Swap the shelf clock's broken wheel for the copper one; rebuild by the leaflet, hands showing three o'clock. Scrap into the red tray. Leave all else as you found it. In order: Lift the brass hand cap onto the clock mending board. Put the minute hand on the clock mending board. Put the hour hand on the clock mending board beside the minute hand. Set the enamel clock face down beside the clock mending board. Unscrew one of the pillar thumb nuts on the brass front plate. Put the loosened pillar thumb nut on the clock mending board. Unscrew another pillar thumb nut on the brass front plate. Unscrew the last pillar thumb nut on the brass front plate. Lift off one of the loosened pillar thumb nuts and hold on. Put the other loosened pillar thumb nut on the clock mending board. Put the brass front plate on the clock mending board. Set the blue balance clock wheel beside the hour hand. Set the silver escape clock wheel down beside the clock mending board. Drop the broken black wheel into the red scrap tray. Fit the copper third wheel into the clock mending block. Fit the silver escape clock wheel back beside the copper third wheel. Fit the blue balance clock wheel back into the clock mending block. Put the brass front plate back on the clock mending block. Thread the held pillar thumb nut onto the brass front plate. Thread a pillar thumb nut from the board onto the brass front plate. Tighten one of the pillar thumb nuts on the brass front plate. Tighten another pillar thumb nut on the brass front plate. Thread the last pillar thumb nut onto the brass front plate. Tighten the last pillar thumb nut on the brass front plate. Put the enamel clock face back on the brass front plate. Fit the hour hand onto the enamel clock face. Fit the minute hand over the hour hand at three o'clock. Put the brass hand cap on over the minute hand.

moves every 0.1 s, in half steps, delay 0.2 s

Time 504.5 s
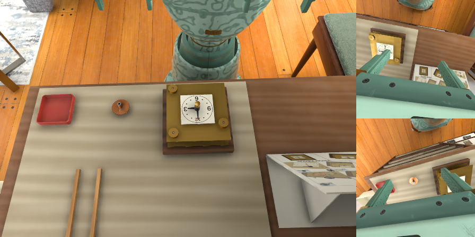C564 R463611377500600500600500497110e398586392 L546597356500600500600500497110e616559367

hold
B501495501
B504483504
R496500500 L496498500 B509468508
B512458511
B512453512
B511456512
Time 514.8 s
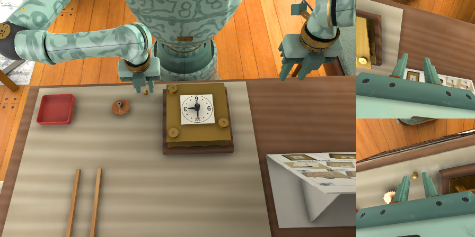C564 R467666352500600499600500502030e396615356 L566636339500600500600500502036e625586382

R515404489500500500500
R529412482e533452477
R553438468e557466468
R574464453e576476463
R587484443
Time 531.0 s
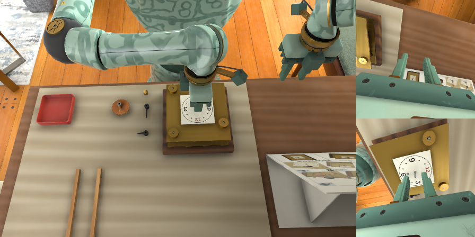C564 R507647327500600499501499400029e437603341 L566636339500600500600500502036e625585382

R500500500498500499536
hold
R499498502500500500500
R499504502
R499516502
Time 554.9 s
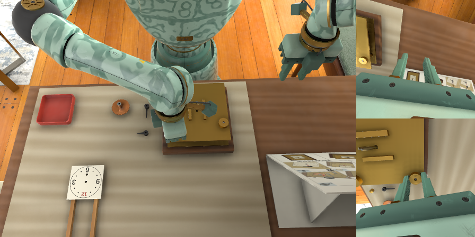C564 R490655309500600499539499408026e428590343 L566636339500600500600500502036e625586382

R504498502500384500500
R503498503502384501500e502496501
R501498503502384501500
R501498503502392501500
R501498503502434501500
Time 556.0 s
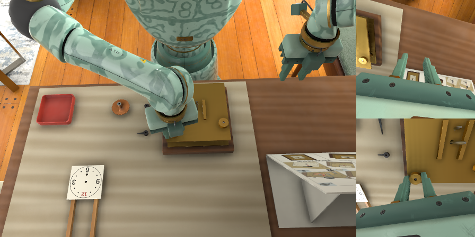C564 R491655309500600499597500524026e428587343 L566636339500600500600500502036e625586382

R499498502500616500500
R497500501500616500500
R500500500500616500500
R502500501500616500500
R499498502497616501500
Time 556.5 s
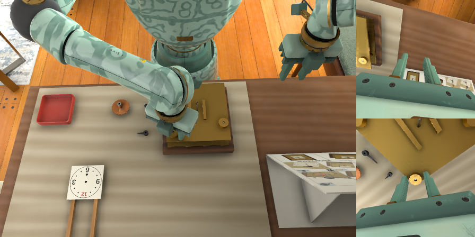C564 R491655309500600499584500446036e428589343 L566636339500600500600500502036e625586382

R499498502497616501500
R499500502500614500500
R500500500500614500500
R500498500498616499500e496522498
R501498503498616499500
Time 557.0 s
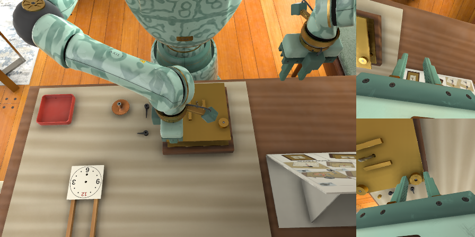C564 R491655309500600499489499401036e427592343 L566636339500600500600500502036e625586382

R499500502500616500500
R498500499500616500500
R500498500500614500500
R499498502500614500500
R499500502499616502500
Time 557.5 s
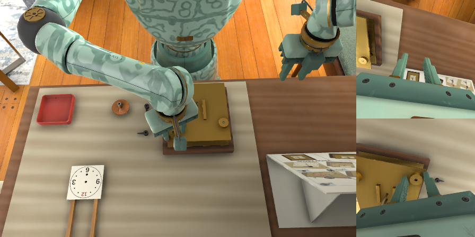C564 R491655309500600500403500477036e426598342 L566636339500600500600500502036e625585382

R500500500499614502500
R502498501500614500500
R499500502500616500500
R499500502499616502500
R499498502499616502500
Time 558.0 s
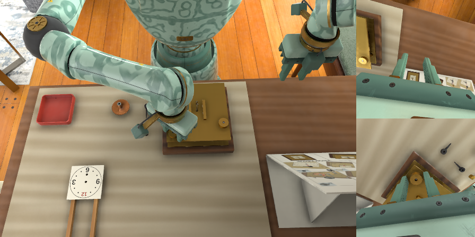C564 R491654309500600499436500577036e426604342 L566636339500600500600500502036e625585382

R500498500498614499500e502532501
R500500500498614499500
R499500502500614500500
R501498503500606500500
R501500503500566500500
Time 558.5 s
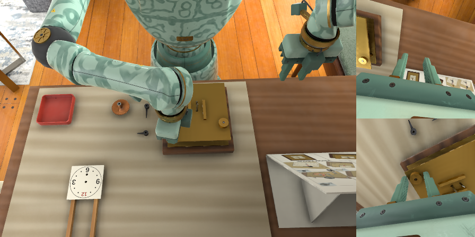C564 R491655309500600499541501591036e427611343 L566636339500600500600500502036e625586382

R500500500500522500500
hold
hold
R499498502500448500464
R499498502500400500500
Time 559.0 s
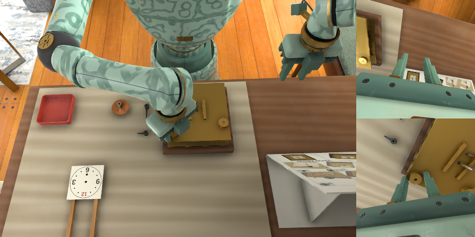C564 R491655309500600499574501567036e428613343 L566636339500600500600500502036e625586382

R499498502500386500500
R499498502500384500500
R500498500500384500500
R500498500500384500500
R500498500500386500500
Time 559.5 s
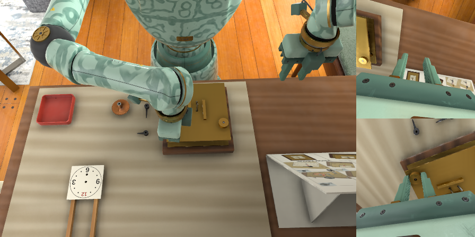C564 R491655309500600499489501599026e426606342 L566636339500600500600500502036e625586382

R500498500500386500500
R500498500500384500500e503482499
R500498500499384502500
R500498500500384500500
R501498498500384500500
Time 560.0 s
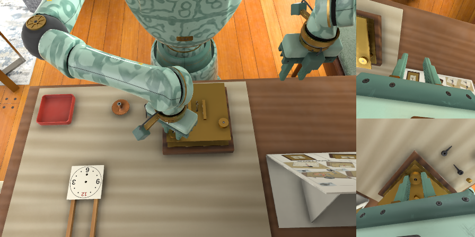C564 R491655309500600499406500535026e426600342 L566636339500600500600500502036e625586382

R501498498500384500500
R501498498500384500500
R503498499498384499500
R503498499498384499500
R503498499500384500500
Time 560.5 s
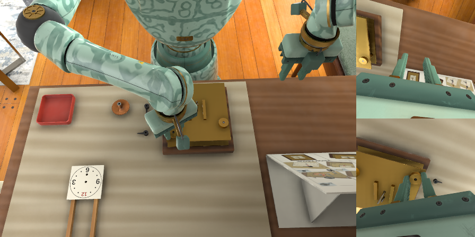C564 R490655309500600500427500432026e427594342 L566636339500600500600500502036e625586382

R502498501500384500500
R502498501501384498500e502494501
R502498501501384498500
R504498502501386498500
R504498502500384500500
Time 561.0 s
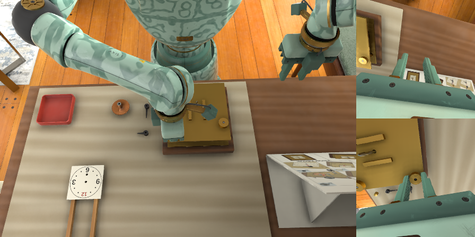C564 R490654309499600499519499402026e427591343 L566636339500600500600500502036e625585382

R504498502500382500500
R501498503502386501500
R501498503502386501500
R501498503502392501500
R501498503500434500500
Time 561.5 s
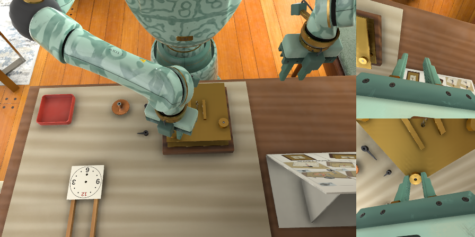C564 R490654309500600499596500473026e428587343 L566636339500600500600500502036e625585382

R501498503500478500500
hold
hold
R501498503500550500510
R501498503500600500500
